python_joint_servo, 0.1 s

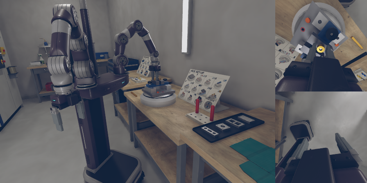R joints 54 13 26 103 0 38 -54, 269 -479 255, 0 0 -100, 0 -100 0, 94. L joints 55 8 35 108 0 28 -154, 243 446 216, 0 0 -100, -98 17 0, 34. Torso joints 730. Base. Camera 783 -824 537, -48 83 -30, 87 48 -6
right.servo_j([0.948, 0.232, 0.448, 1.795, 0.000, 0.667, -0.948])
right.gripper.move(0.094)
left.servo_j([0.954, 0.145, 0.616, 1.890, -0.003, 0.492, -2.696])
left.gripper.move(0.034)
torso.move(0.730)
base.move(0.000, 0.000, 0.000)

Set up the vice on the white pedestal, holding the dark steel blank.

left.servo_j([0.955, 0.146, 0.616, 1.890, -0.002, 0.491, -2.174])
